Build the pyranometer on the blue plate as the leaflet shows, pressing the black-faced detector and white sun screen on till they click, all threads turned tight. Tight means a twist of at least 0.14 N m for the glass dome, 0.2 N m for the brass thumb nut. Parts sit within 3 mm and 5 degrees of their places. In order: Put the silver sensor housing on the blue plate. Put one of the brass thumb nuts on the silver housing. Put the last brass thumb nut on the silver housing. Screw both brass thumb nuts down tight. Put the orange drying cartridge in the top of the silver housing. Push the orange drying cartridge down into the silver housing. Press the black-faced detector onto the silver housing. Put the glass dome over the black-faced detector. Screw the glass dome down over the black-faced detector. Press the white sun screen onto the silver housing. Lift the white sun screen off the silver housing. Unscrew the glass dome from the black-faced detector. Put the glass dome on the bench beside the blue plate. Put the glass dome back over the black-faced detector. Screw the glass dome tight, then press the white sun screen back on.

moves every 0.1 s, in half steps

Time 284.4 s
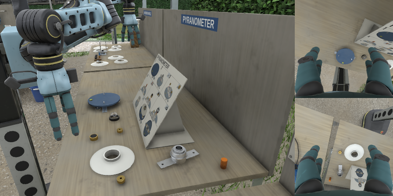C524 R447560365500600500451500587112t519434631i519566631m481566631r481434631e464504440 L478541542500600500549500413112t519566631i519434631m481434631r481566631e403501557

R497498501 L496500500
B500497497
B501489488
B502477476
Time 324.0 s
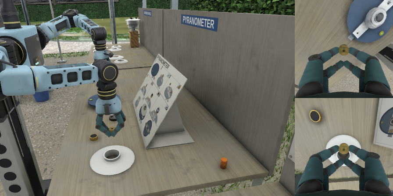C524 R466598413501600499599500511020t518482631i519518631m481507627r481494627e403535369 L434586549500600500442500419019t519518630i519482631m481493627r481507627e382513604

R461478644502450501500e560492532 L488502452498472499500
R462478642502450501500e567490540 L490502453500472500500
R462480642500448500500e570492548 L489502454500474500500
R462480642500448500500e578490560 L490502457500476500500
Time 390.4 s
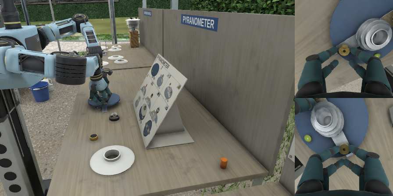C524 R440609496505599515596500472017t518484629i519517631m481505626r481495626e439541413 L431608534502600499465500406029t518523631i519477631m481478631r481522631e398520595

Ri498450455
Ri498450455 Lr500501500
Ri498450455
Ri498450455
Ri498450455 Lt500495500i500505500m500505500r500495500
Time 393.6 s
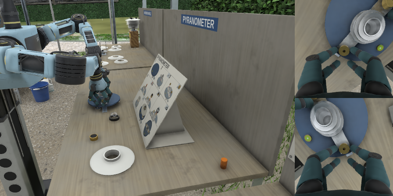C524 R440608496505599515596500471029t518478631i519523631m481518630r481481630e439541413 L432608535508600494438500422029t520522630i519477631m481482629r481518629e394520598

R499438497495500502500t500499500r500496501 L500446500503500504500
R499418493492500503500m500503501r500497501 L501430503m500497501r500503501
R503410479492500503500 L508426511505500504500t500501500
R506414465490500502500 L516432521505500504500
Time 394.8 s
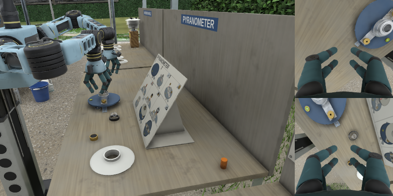C524 R445580469501600503596500471031t518477631i519524631m481524631r481477631e430529393 L446586554501600498438500422031t519524631i519477631m481477631r481523631e387514602

R506476465 L516480526
R502486481 L507490512
hold
hold
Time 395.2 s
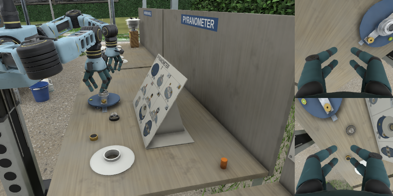C524 R446577465500600500596500471031t518477631i519524631m481524631r481477631e429528391 L449584557500600499438500422031t519524631i519477631m481477631r481523631e387514601

L498498499
hold
hold
B501494503
B504484509
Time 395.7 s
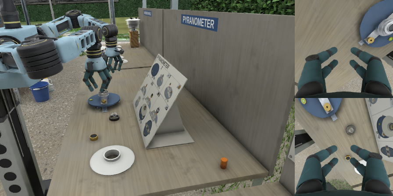C524 R447577465501600500596499471031t518477631i519524631m481524631r481477631e429528390 L449584557501600499438500421031t519524631i519477631m481477631r481523631e387514601

B508471515
L503498490502500501500 B511460521
L503498490 B513451525
B516444530
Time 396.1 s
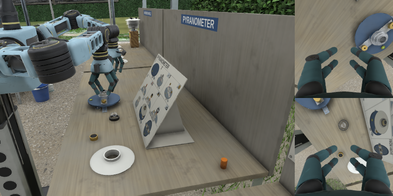C524 R456577455500600500597500477031t518477631i519524631m481524631r481477631e441528381 L452584547500600500443500418031t519524631i519477631m481477631r481523631e388514589

B518439532
B518436534
B518435535
B518436534
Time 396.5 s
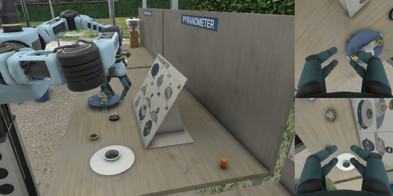C524 R472577442500600500599500487031t518477631i519524631m481524631r481477631e463528367 L458584533500600500452500412031t519524631i519477631m481477631r481523631e390514569

B517440532
B515447528
B513455524
B510465518
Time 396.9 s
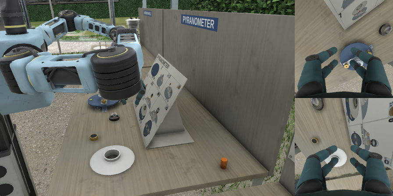C524 R485577432500600500600500495031t518477631i519524631m481524631r481477631e484528357 L465584522500600500459500409031t519524631i519477631m481477631r481523631e394514552

B506476513
B503488506
hold
hold
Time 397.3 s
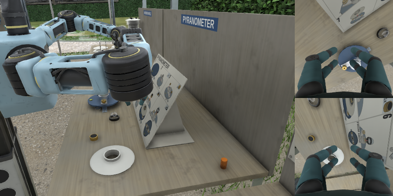C524 R488577430500600500600500496031t518477631i519524631m481524631r481477631e490528354 L466584520500600500460500408031t519524631i519477631m481477631r481523631e395514547

hold
hold
hold
hold
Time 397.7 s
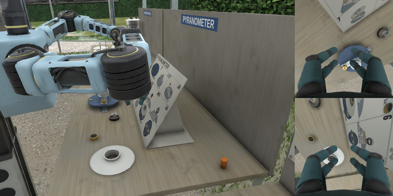C524 R488577430500600500600500496031t518477631i519524631m481524631r481477631e490528354 L466584520500600500460500408031t519524631i519477631m481477631r481523631e396514547

hold
hold
R498502481500502500500
R501506461500504500500
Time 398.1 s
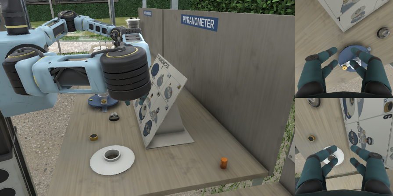C524 R488577429500600500600500496031t518477631i519524631m481524631r481477631e490528354 L466584520500600500460500408031t519524631i519477631m481477631r481523631e396514547

R506510429500506500500
R510514402500510500500
R518518380500514500500
R529520367500518500500
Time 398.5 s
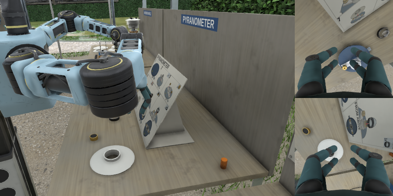C524 R490580415500600501600500490031t518477631i519524631m481524631r481477631e483530341 L466584520500600500460500408031t519524631i519477631m481477631r481523631e396514547

R543520365498520499500
R559520369498522499500
R578520380497524501500
R596518393497524501500
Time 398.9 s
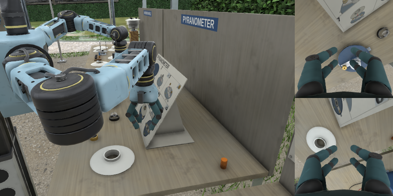C524 R499583395500600501598500479031t518477631i519524631m481524631r481477631e470533326 L466584520500600500460500408031t519524631i519477631m481477631r481523631e396514547

R611518409498526499500
R624516424498526499500
R633516442499526497500
R634514458499524497500
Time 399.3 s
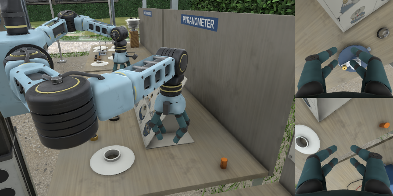C524 R518586383499600501594501466031t518477631i519524631m481524631r481477631e468533324 L466584520500600500460500408031t519524631i519477631m481477631r481523631e396514547

R632512475499522497500e556496550 Le503500499
R628512489499522497500
R622512497499520497500
R615514501499518497500
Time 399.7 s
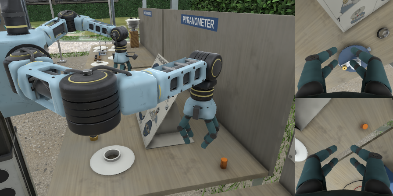C524 R538588381499600501589501455031t518477631i519524631m481524631r481477631e476533332 L466584520500600500460500408031t519524631i519477631m481477631r481523631e396514547

R607522503499516497500
R600530504499514497500
R586546506499512497500
R568558506499510497500
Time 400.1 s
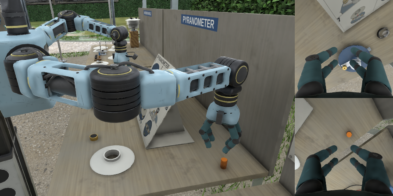C524 R553593381498600501586502449031t518477631i519524631m481524631r481477631e485534344 L466584520500600500460500408031t519524631i519477631m481477631r481523631e396514547

R544562506
R523558502
R508540502
hold
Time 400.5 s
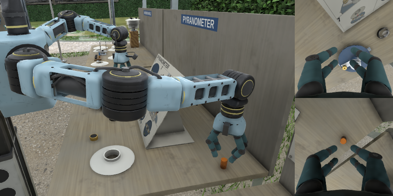C524 R558602381499600500585501447031t518477631i519524631m481524631r481477631e488537350 L466584520500600500460500408031t519524631i519477631m481477631r481523631e396514547

R497508501
hold
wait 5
R496498503
hold
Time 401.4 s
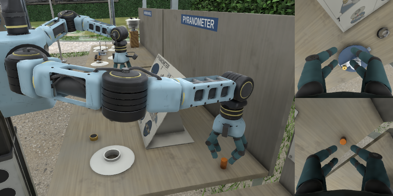C524 R558602381500600500585500447031t518477631i519524631m481524631r481477631e488538350 L466584520500600500460500408031t519524631i519477631m481477631r481523631e396514547

hold
hold
hold
R496518503
R496538507
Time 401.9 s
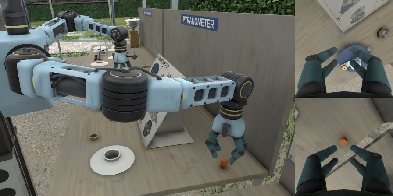C524 R558603382500600500585500447031t518477631i519524631m481524631r481477631e488538350 L466584520500600500460500408031t519524631i519477631m481477631r481523631e396514547

R498552508
R499552506
R498538504
hold
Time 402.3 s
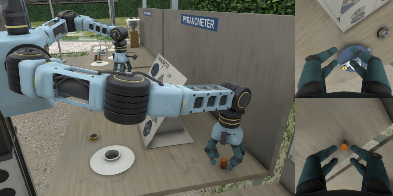C524 R558611383499600500585501447031t518477631i519524631m481524631r481477631e489541352 L466584520500600500460500408031t519524631i519477631m481477631r481523631e396514547

hold
hold
hold
R496498498
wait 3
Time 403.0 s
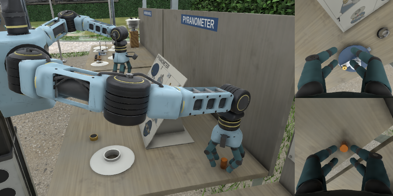C524 R558612383500600500585500447031t518477631i519524631m481524631r481477631e489541352 L466584520500600500460500408031t519524631i519477631m481477631r481523631e396514547

Rt500505501i500494500m500494500r500507500
Rt500511501i500488500m500488500r500513500
Rt500512500i500488500m500488500
Rt500507498i500490497m500489497r500511497
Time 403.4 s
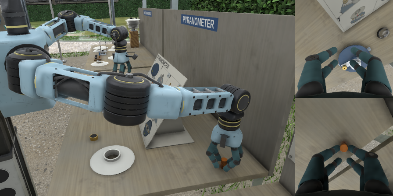C524 R558612383500600500585500447016t518485632i519517632m481513631r481488631e489541352 L466584520500600500460500408031t519524631i519477631m481477631r481523631e396514547

Rt500514493i500477489m500479489r500521489
Rt500522487i500465478m500470480r500530480
Rt500523487i500465478r500525482
Ri500464477m500475483r500525482
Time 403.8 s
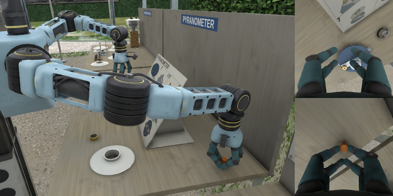C524 R558612383500600500585500447013t518486630i519515631m481505627r481495627e489541352 L466584520500600500460500408031t519524631i519477631m481477631r481523631e396514547

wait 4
R497496501
R497480501
R496460500
R485436499
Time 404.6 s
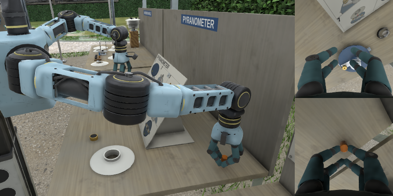C524 R558609383500600500585500447013t518486630i519515631m481505627r481495627e489541351 L466584520500600500460500408031t519524631i519477631m481477631r481523631e396514547

R470420501
R450418502
R431426504
R413440504
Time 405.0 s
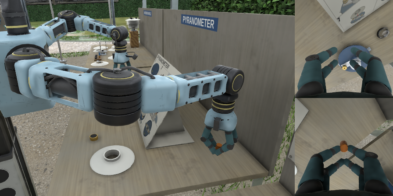C524 R550597383500600500585500447013t518486630i519515631m481505627r481495627e485536344 L466584520500600500460500408031t519524631i519477631m481477631r481523631e396514547

R402454505
R391466505t501522489i500464476
R385474508
R376478513
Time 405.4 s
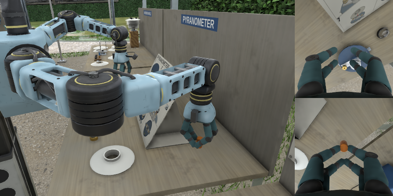C524 R535592384501600500585499447013t519486630i519515631m481505627r481495627e478535334 L466584520500600500460500408031t519524631i519477631m481477631r481523631e396514547

R371480519
R363480529
R360480541
R362480555
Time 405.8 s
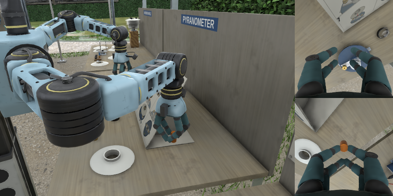C524 R514589389501600500585499447013t519486630i519515631m481505627r481495627e470534326 L466584520500600500460500408031t519524631i519477631m481477631r481523631e396514547

R367478568499500502500
R377478584e523490520 Le503500499
R386476598
R402474610
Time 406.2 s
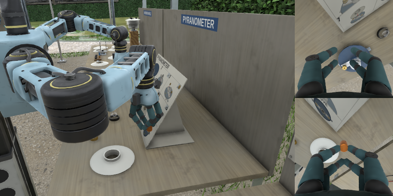C524 R496585402501600500585499447013t519486630i519515631m481505627r481495627e472533328 L466584520500600500460500408031t519524631i519477631m481477631r481523631e396514547

R416474622
R433472632
R447470637e582478629
R460472632
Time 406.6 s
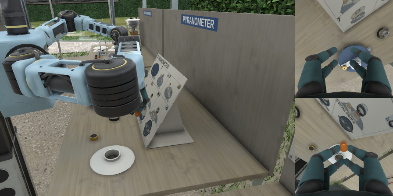C524 R487581421501600499585499447013t519486630i519515631m481505627r481495627e484531343 L466584520500600500460500408031t519524631i519477631m481477631r481523631e396514547

R469474623
R480478601
R486482580t499521489i501464475
R492488549
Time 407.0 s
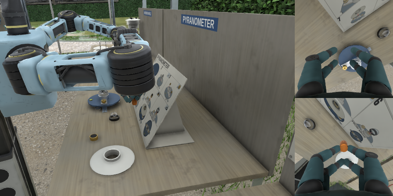C524 R484578437500600499585499447013t518486630i519515631m481505627r481495627e492528360 L466584520500600500460500408031t519524631i519477631m481477631r481523631e396514547

hold
hold
hold
hold
hold
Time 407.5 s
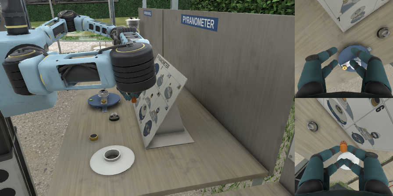C524 R483577439500600500585500447013t518485630i519514630m481505627r481495627e493527363 L466584520500600500460500408031t519524631i519477631m481477631r481523631e396514547

hold
hold
R498500499
R499500497
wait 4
B498506498
B495516495
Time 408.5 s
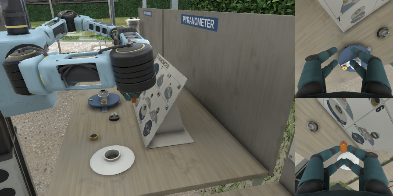C524 R483577439500600500585500447013t518485630i519514630m481505627r481495627e492528364 L466584520500600500460500408031t519524631i519477631m481477631r481523631e395514547

B491528490
B488539487
B485549484
R496498505 B483556482
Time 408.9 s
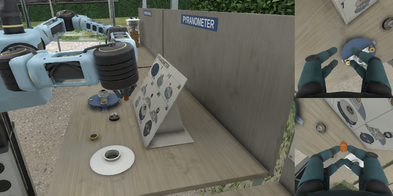C524 R473577447500600500583500444013t518485630i519514630m481505627r481495627e479527372 L459584528500600500457500410031t519524631i519477631m481477631r481523631e389514558

B482561480
B481564479
B481565478
B481564478
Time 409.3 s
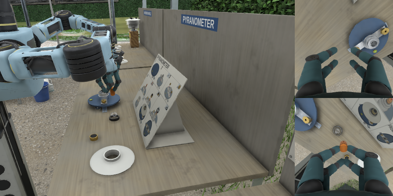C524 R456577462500600500579500439013t518485630i519514630m481505627r481495627e458528386 L447584544500600500452500413031t519524631i519477631m481477631r481523631e379514578

B482560480
B484554482
B486546485
B489537487
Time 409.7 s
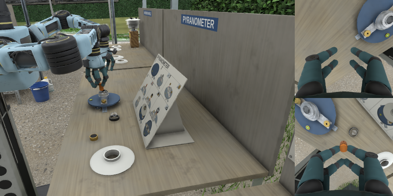C524 R442577477500600500576500435013t518485630i519514630m481505627r481495627e440528400 L437584559500600500447500415031t519524631i519477631m481477631r481523631e371514595

B492526491
B496515495
hold
hold
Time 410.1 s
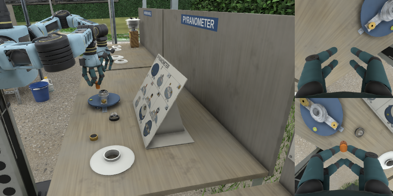C524 R438577481500600500575500434013t518485630i519514630m481505627r481495627e434528404 L434584564500600500445500416031t519524631i519477631m481477631r481523631e369514601

hold
hold
hold
hold
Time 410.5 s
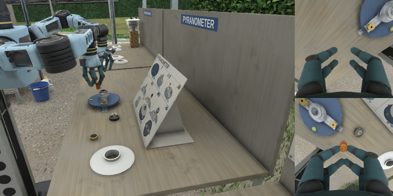C524 R438577480500600500575500434013t518485630i519514630m481505627r481495627e434528404 L434584563500600500445500416031t519524631i519477631m481477631r481523631e369514601

hold
hold
hold
R497500516
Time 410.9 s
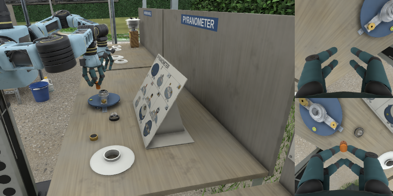C524 R438577480500600500575500434013t518485630i519514630m481505627r481495627e434528404 L434584563500600500446500416031t519524631i519477631m481477631r481523631e369514601

R493500537
R490498566
R489494590
R489486610
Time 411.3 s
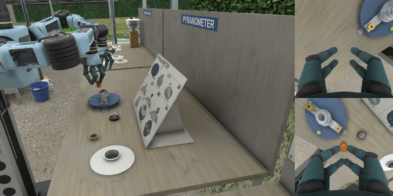C524 R437577488500600500575500434013t518485630i519514630m481505627r481495627e437527412 L434584563500600500445500416031t519524631i519477631m481477631r481523631e369514601

R486482620
R486484616
R487494600
R490514575
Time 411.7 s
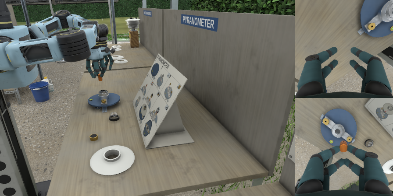C524 R436575506500600499575500434013t518485630i519514630m481505627r481495627e439526430 L434584563500600500445500416031t519524631i519477631m481477631r481523631e369514601

R492532549
R496546527
R497548510
R499536502
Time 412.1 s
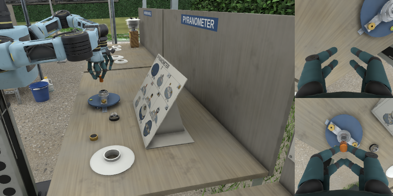C524 R435581513500600499575500434013t518485630i519514630m481505627r481495627e439528437 L434584563500600500445500416031t519524631i519477631m481477631r481523631e369514601

Rt501522490i499464475
R499506497502500501500
hold
hold
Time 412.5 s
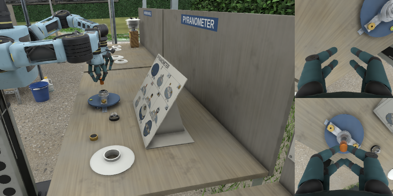C524 R435584513500600500575500434013t519485630i519514630m481505627r481495627e439530436 L434584563500600500445500416031t519524631i519477631m481477631r481523631e369514601

hold
R499516497500500496500t500531481i499456460m500465469r500535468
R497532496501500494500t500533479i499454456m500463465r500536465
R497544496t500531481i499455460m500465469r500535468
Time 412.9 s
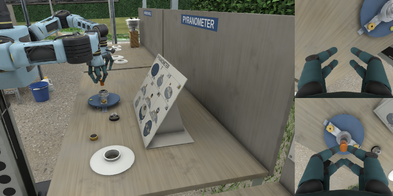C524 R435586513501600500575499434012t519485630i519513630m481505627r481496627e439530436 L434584563500600500446500416031t519524631i519477631m481477631r481523631e369514601

R497546496t500526486i499460468m500470476r500530476
R499538497t500521491i499466477m500477484r500523484
R499530497t500515494i499473484m500484490r500516490
R499524497m500485491
